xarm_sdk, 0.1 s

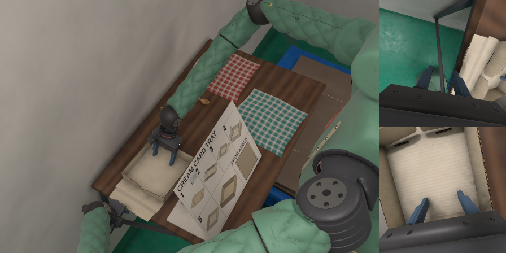R 702 -44 17, 3 30 -95, 100 -9 0, 70. L 708 242 -8, -4 -43 -90, -7 -90 43, 46. Base. Camera 136 738 1534, 29 -51 -81, -87 -49 -1
right.set_servo_cartesian([701.7, -43.5, 17.1, 180.0, -17.7, 84.9])
right.set_gripper_position(541)
left.set_servo_cartesian([708.0, 241.9, -7.6, 154.7, 0.1, -4.6])
left.set_gripper_position(352)
base.move(0.0, 0.0, 0.0)

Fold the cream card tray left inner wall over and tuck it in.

right.set_servo_cartesian([701.6, -43.7, 10.0, 179.7, -17.8, 84.7])
left.set_servo_cartesian([708.9, 240.5, -15.7, 154.7, 0.0, -4.6])
